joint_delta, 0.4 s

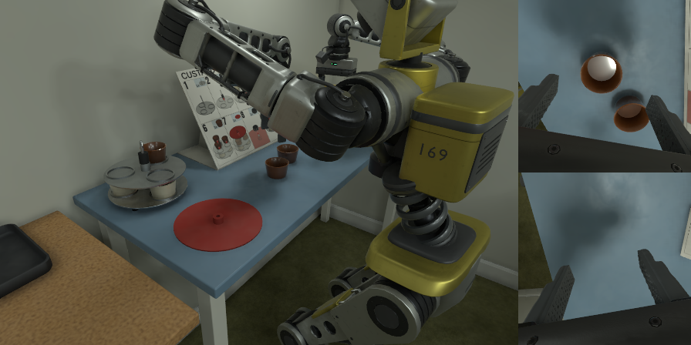R joints 97 63 -78 119 -78 104 -48, 365 -251 171, 0 0 -100, 96 29 0, 70. L joints 117 19 -106 109 -68 76 -26, 360 23 135, 1 0 -100, 94 -34 0, 95. Torso joints 349. Base. Camera -244 647 463, 64 -61 -46, -69 -72 0

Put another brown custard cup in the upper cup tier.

R500501500500500500500500 L462475477508457460517503 B500500500
